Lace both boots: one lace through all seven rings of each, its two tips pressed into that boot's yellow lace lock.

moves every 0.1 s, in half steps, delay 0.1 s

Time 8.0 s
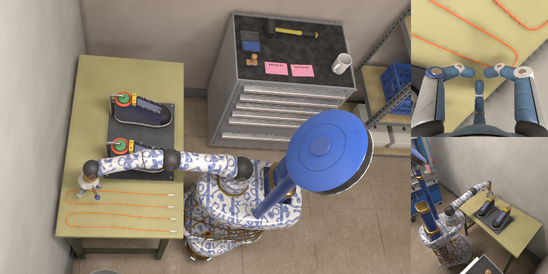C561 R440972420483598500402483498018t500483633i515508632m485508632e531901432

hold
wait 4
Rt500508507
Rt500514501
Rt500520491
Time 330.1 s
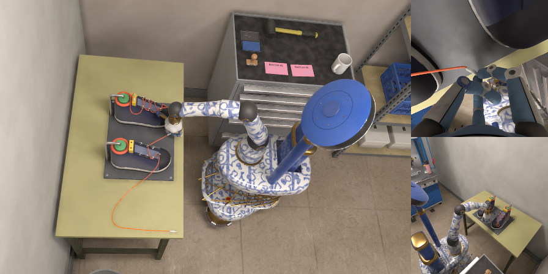C561 R538973498503600502589497546011t500528600i507500634m493500634e610881486

R466528474
R466520474500500500500
R477512483
R489508494
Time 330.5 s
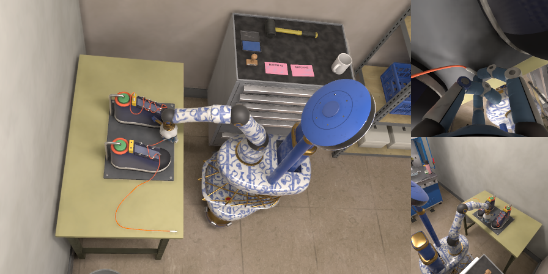C561 R532980494506600503590494543011t500528600i507500634m493500634e602886483

hold
hold
hold
hold
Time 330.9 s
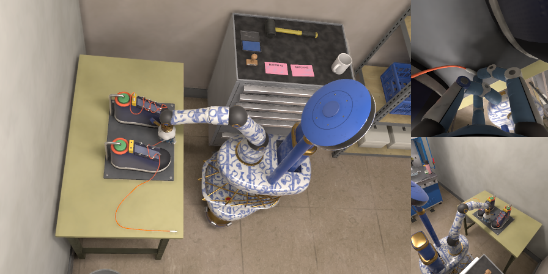C561 R531981493506600503590494543011t500528600i507500634m493500634e601886482

hold
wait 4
Ri492499495m508499495
Ri497500499m503500499
Ri501500500m499500500
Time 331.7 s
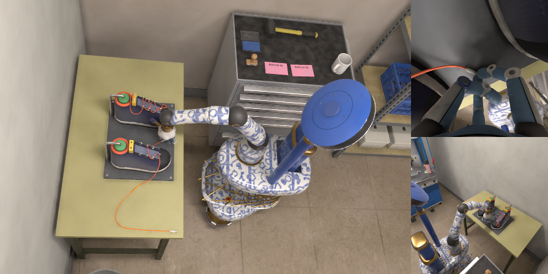C561 R531981493505600503590494543011t500528600i507500634m493500634e601886482

Rt500498501i501501500m499501500
R500494500i502501500m498501500
R500486500t500497502i502502500m498502500
R500476500500492500500t500488512i504504500m496504500
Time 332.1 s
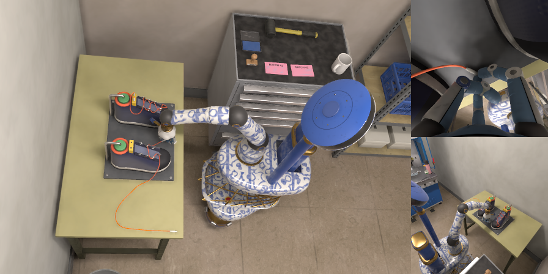C561 R531980493506600503590494543013t500526601i508501634m491501634e601886482

R499470499499482501500t500474522i507507499m493507499
R499476499497462500500t500471523i507507499m493507499
R497486500494440500500t500473518i504504499m496505499
R496492498494424500500t500481511
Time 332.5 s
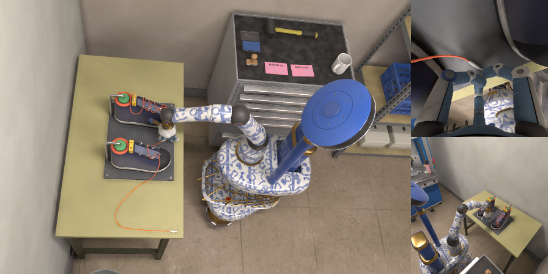C561 R530975493505600502578495562006t500500624i515508633m485507633e603885483

R496496498494414503500t500487506
R494498497494410503500
R494500497496410504500
R496500498497412503500t500498501
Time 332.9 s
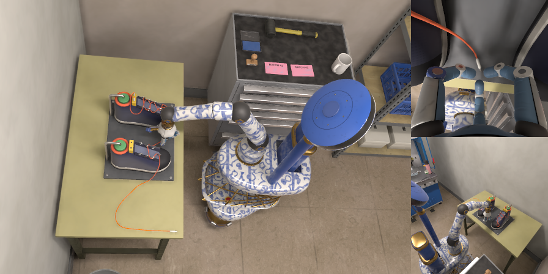C561 R529974492502600501525499597018t500484632i515508633m484509633e604884487

R497498497497412503500
R494498497497410503500
R496498498498410504500
R496498498498410504500
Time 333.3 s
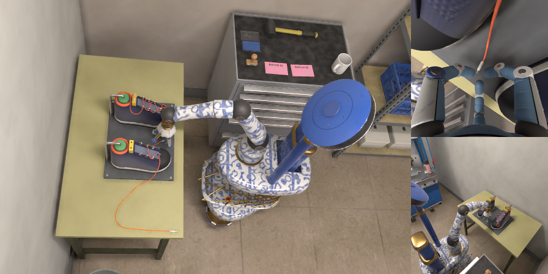C561 R528974491499600500458500591019t500482633i515508633m484509633e605884490

R497498497498410504500
R494500497500410506500
R496498498500412506500
R496498498501412504500
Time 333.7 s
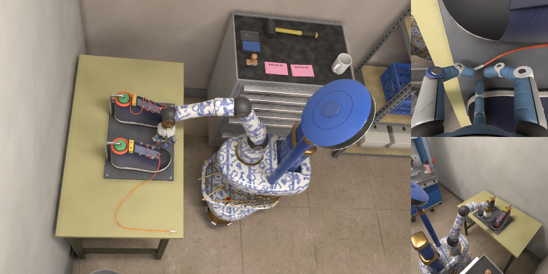C561 R527974491496600498410497544019t500482633i515508633m484509633e606883492

R496498498503410506500
R494500497503414506500
R497498497503424506500
R499498499501442504500
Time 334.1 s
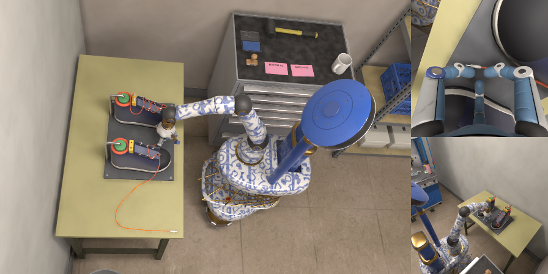C561 R526974490493600497402493480019t500482633i515508633m484509633e606883495

R499498499503462503500
R497500500501482501500
R500500500
hold
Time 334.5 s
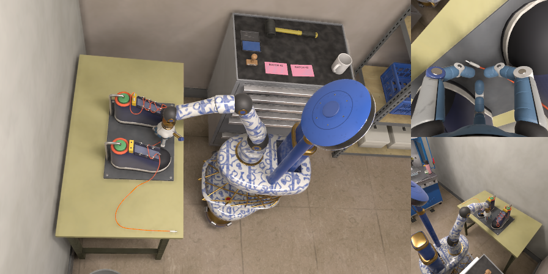C561 R526973490492600496410491457019t500482633i515508633m484509633e606883497

R500500500500500500500
Rt500505504
Rt500511504
Rt500517496
Rt500522487
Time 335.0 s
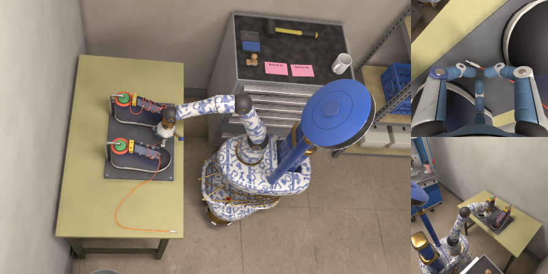C561 R526973490492600496410491457016t500487636i515508633m484509633e606883497

Rt500521485
Rt500519483
Rt500517482
Rt500515481
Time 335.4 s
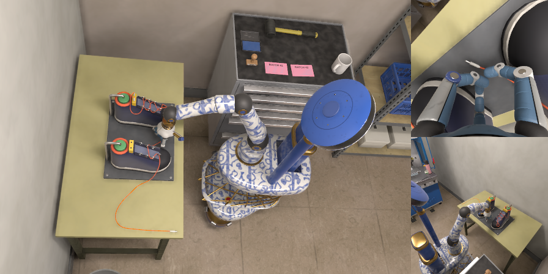C561 R526974490492600496410491457016t500512621i515508633m484509633e606883497

Rt500510487
hold
hold
R503506500t500501499
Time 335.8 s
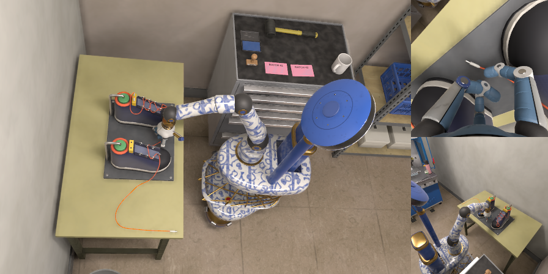C561 R526974490492600496410491457025t500527603i515508633m484509633e606883497

R504512502
R504520504500502500500t500501500
R504524504t500500501
R506526503
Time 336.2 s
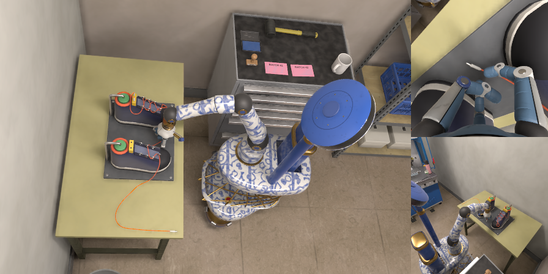C561 R526976490492600496410491457026t500528602i515508633m484509633e606883497

R504522502
R501514501t500500498
R500508500
R500504500
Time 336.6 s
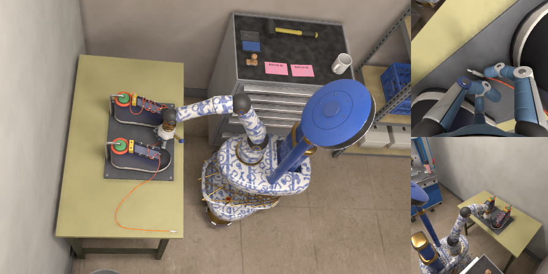C561 R527981491492600496410492458026t500528602i515508633m484509633e605884497

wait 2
Rt500500501
Ri492496502m508496502
Rt500500502i491495500m509495501
Rt500500501i490495499m509495499
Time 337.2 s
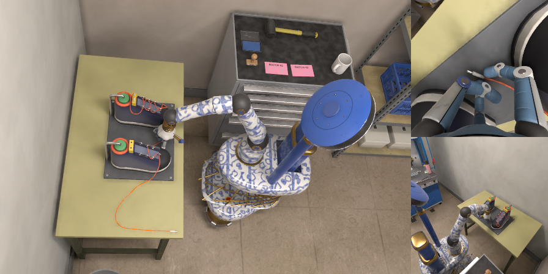C561 R527982491492600496410492458025t500528601i514508633m485508633e605884497

Ri489494495m510494496
Rt500500498i489494494m511494495
Ri489496494
Rm511497495
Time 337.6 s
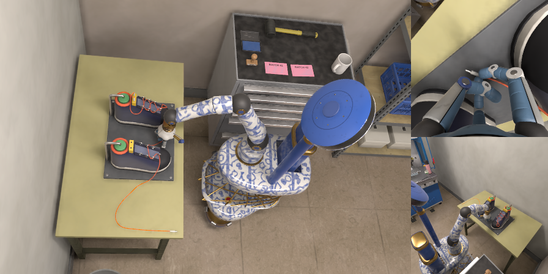C561 R527981491492600496410491458014t500528602i508502634m491502634e605884497

Ri488499494m510499495
hold
Rt500500501
hold
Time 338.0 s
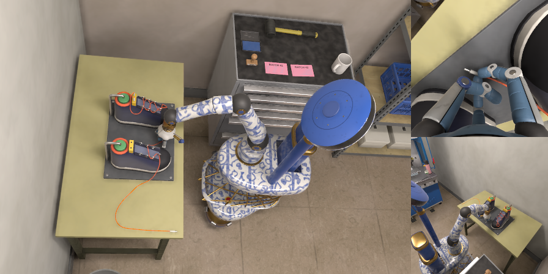C561 R527981491492600496410491458013t500528601i508500635m492501635e605884497

hold
R500492500500502500500
R500480500501506501500
R494460500503520503500
R489440500503538506500
R485424498502560509500
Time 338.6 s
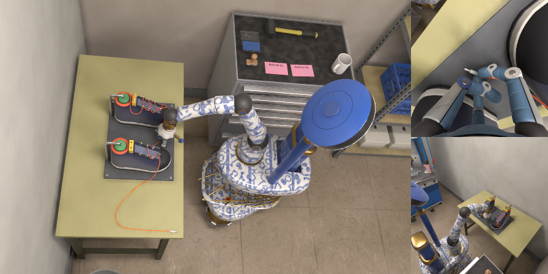C561 R527977491491600498407491464013t500528601i508501635m492501635e607883496

R482416498502576514500
R479414498501584518500
R477414499498588518500
R476416498495588521500
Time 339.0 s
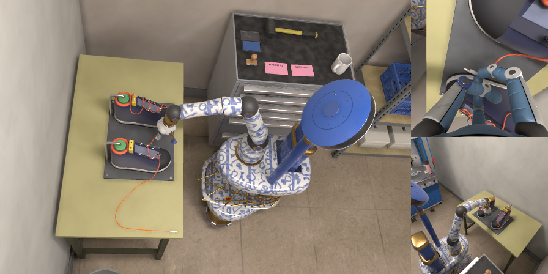C561 R523959491482598506403481516013t500528601i508501635m492501635e613880492

R476420492495586524500
R473430479493584528500
R468446465490584531500
R464462449487584531500
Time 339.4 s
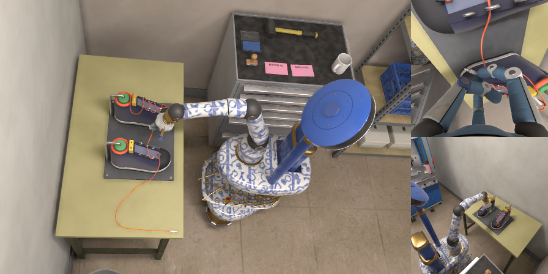C561 R517941489472595516438469572013t500528602i508501635m492501635e615879488

R459472437486580532500
R460486433487568531500e470518468
R465496435489554526500
R473506441492534518500
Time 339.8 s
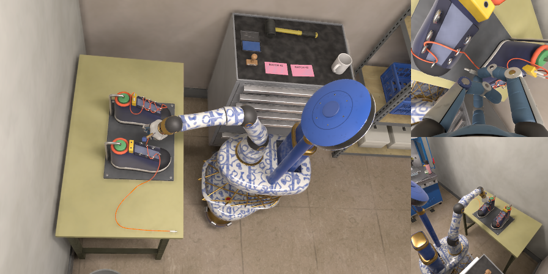C561 R508935476464589526495470595013t500528601i508501635m492501635e610882480

R481516447495516510500
R489516464
R492512477499502501500
R496506490
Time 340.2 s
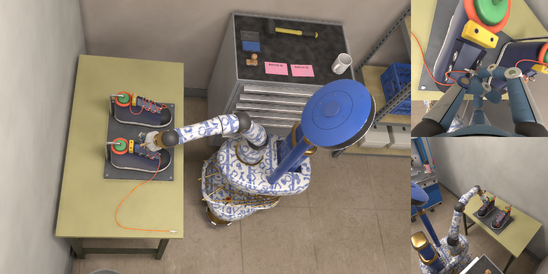C561 R504937465461587529514475596013t500528601i508501635m492501635e604886474

hold
hold
hold
hold
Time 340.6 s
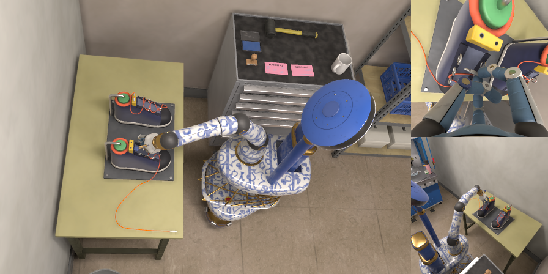C561 R503938464461587529514475596013t500528601i508501635m492501635e604886474

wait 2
R497504500
R494510497
R490514495501502501500
R490516493
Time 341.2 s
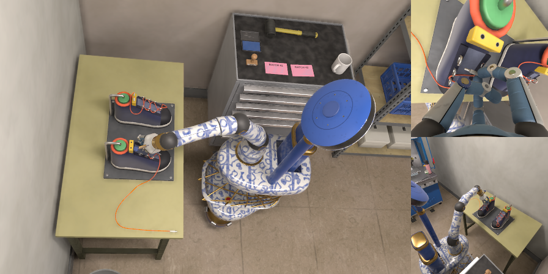C561 R502939464461587529514475596013t500528601i508501635m492501635e603887473

R492516488497500500500
R492512486493496498500
R494508484490492498500
R497506481487490498500
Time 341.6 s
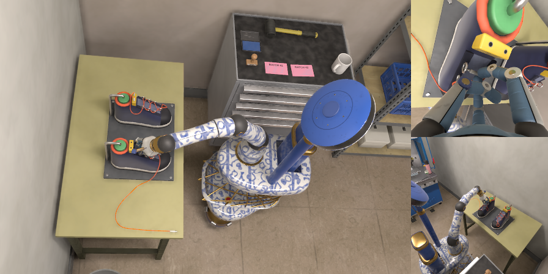C561 R500942461461588527514477596013t500528601i508501635m492501635e601888473

R498506483486490499500
R498506486486490499500
R499504490489492500500
R500502492
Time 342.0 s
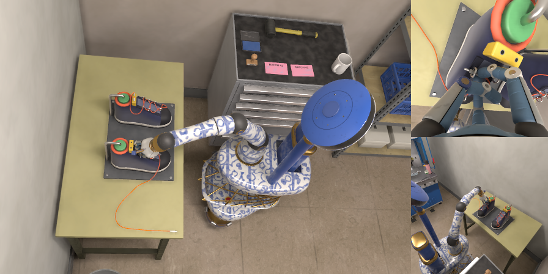C561 R500944457460590516507486599013t500528601i508501635m492501635e601888475

R502502496497498500500
hold
hold
R499500499t500498501
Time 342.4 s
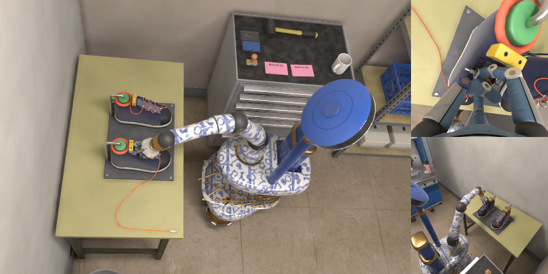C561 R500944456460591512505489599013t500528602i508501635m492502635e601887476

Ri493499496m506499497
hold
Rt500500499
hold
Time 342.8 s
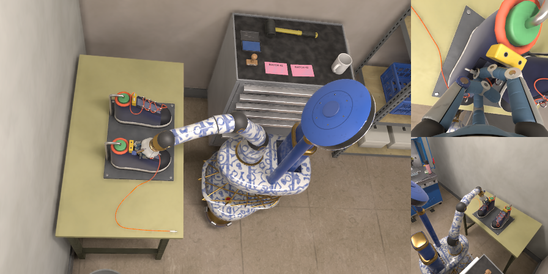C561 R500944456460591512504489599012t500526602i508502636m492502635e601887476

Rm507499496
hold
Rt500500499i503502502m497502502
Ri502501500m498501500
Rt500500498
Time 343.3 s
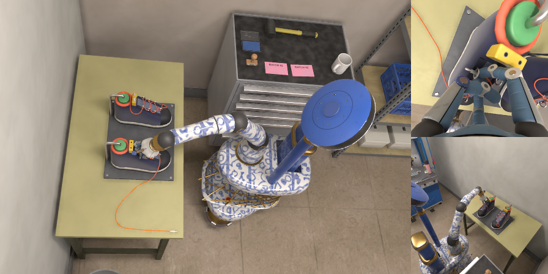C561 R500944456460591512504489599013t500527601i508502636m491502636e601887476

Rt500500499i504501502m496502502
Rt500499500i504502502
Rt500499500m497502502
Rt500500499i503503502m497503502
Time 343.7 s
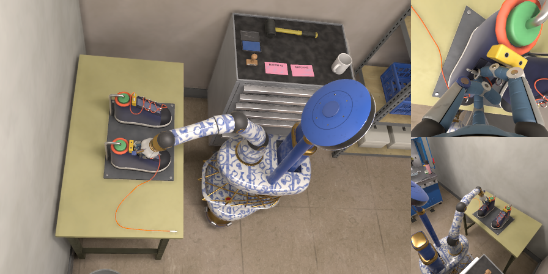C561 R499944456460591512504489599018t500527599i511504637m488504637e601887476

Ri503503502m497503502
Rt500500498i503503502m497504502
Rt500500499i503504502m497503502
Ri502505502m497503502
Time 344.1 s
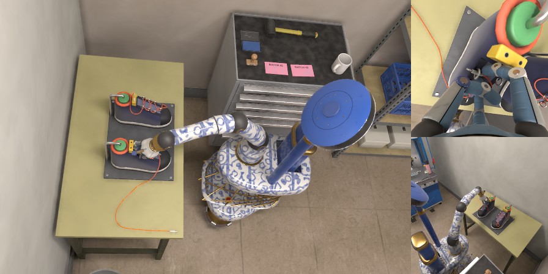C561 R500944456460591512504489599023t500527598i514506639m484508640e601887476

Rt500501501i502505502m496502502
Rm496502502
R500500500t500490515i490494493m513493491
R503496500t500463534i494495492m509495491
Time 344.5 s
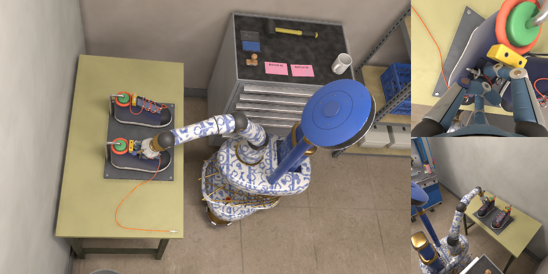C561 R500944456459591512504489599028t500527599i514509639m481510642e601887476

R507490502t500460531i501498492m503499492
R511480500501498499500t500469518i507503498m496503497
R516476499504492499500t500482508
R514478498511474498500t500489503
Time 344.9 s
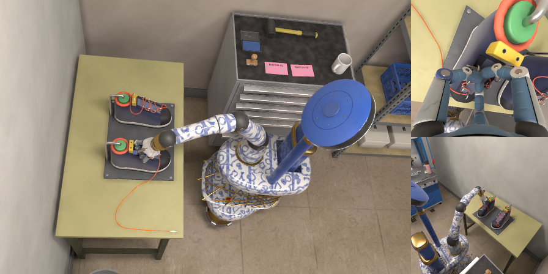C561 R501942456460591512504488599009t500491630i513506632m487507633e602887476

R511482498521454497500t500496501
R506488497530438494500
R502492496537424493500
R502494496540418493500
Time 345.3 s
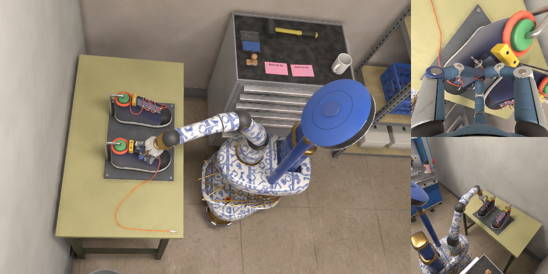C561 R503938456458590513473474593019t500482633i515508633m485509633e605885477

R503496494541418492500
R503498494541420492500
R500498494543420491500
R502500496543420491500
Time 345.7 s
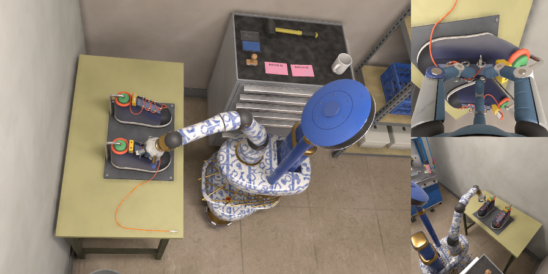C561 R504937454455588514425454548018t500482633i515508633m485509633e606884479

R500502494543418491500
R500502494543418491500
R499504496546420491500
R500504494546422491500
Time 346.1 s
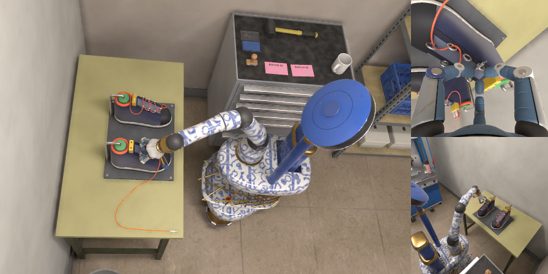C561 R504937453452587514413455480018t500482633i515508633m485509633e606884480

R500504494546422491500
R499504496547422489500
R500504494549422491500
R499504493546426491500
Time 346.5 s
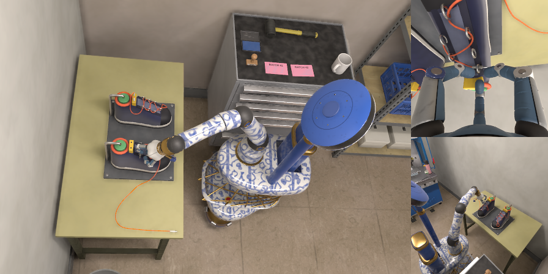C561 R504938452450585516441479422018t500482633i515508633m485509633e606884481

R500502494541432492500
R500502497531450493500
R500500500521468497500
R499500499511484498500
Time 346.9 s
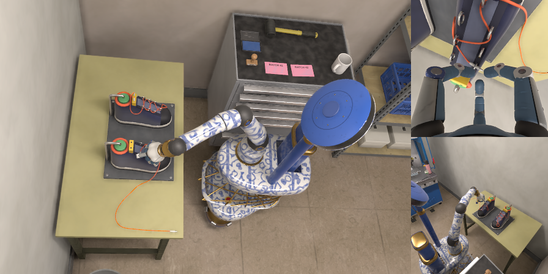C561 R503939451447583516485510402018t500482633i515508633m485509633e606883482

hold
hold
hold
Rt500508507
Rt500514501
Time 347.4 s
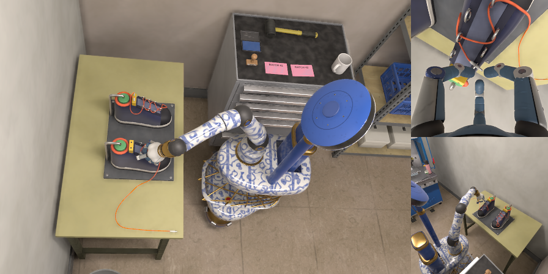C561 R503939451447583517492515401018t500482633i515508633m485509633e606883482

Rt500520491
Rt500522486
Rt500521484
Rt500518483
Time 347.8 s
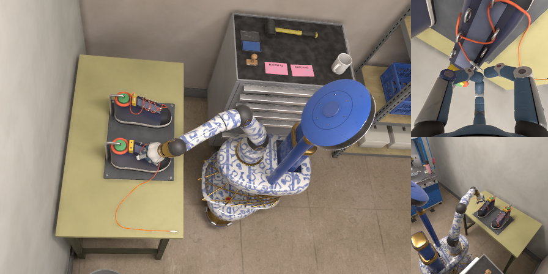C561 R503939451447583517492515401008t500503628i515508633m485509633e606883482

Rt500517481
Rt500513483
hold
hold
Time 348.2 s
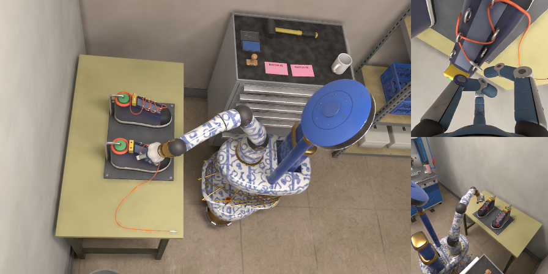C561 R503939451447583517492515401023t500525607i515508633m485509633e606883482

R498504504497504500500
R495508507494510500500
R490514509492512500500
R487518509490514501500t500500501
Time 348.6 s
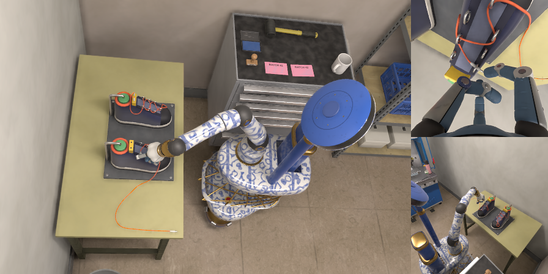C561 R503940452448583517489513401026t500528601i515508633m485509633e606884482

R488518508493510501500
R490516504497504500500
R491512502
R494508500t500500499
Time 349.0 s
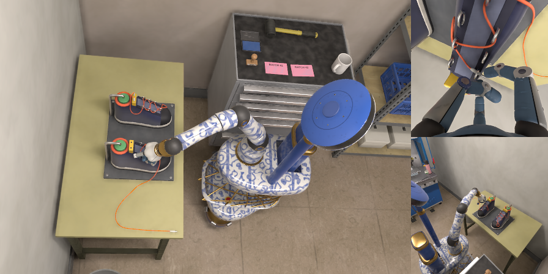C561 R500944453448584516482508402025t500528602i515508633m485509633e603885482

Rt500500498
hold
hold
Ri492496502m508495502
Rt500500501i491495500m509495500
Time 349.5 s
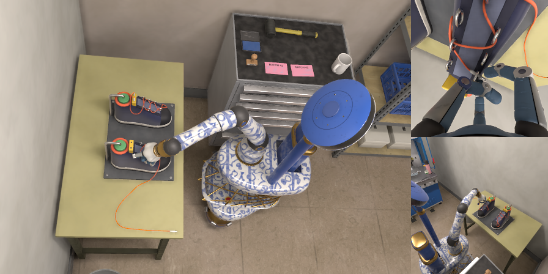C561 R499945453448584516482508402026t500528600i515508633m485509633e602886482

Ri491495499m510494499
Rt500500502i489494495m511493494
Ri489494494m512493493
Ri489495494m512495492
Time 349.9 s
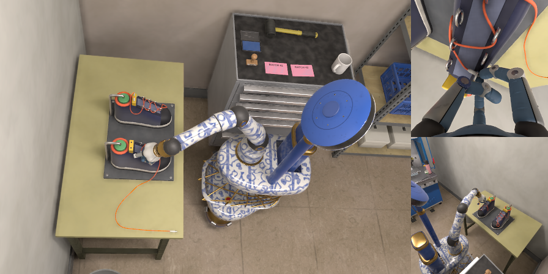C561 R499945453448584516482508402013t500528602i507503633m493503634e602886482

Rt500500498i489497494m511497493
hold
hold
hold
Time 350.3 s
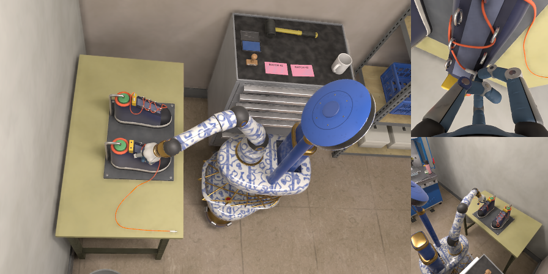C561 R499945453448584516482508402012t500528601i507501634m493501634e602886482

R499500499
R499498493
R501494480
R504490466
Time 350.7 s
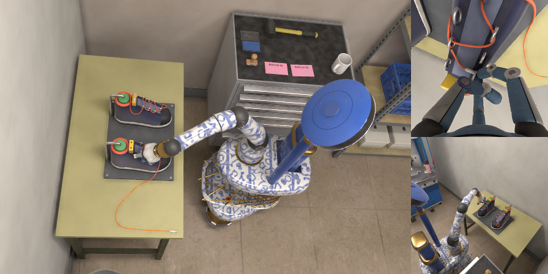C561 R499945452449584516482508402012t500528600i507500634m493501634e602886482

R511488452505490493500
R520492441511476485500
R532508438517456474500
R547522438521438464500e468524492
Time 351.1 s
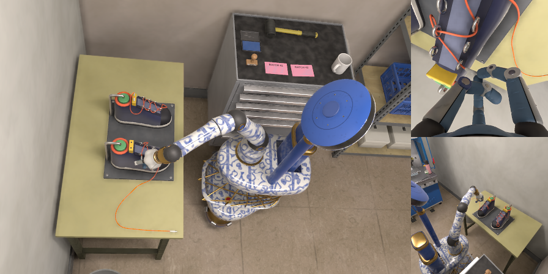C561 R502943442452586515491512401012t500528601i507500634m493501634e599888478

R557530450520424457500
R565532459516416455500
R572532463512412457500
R575532469507410458500
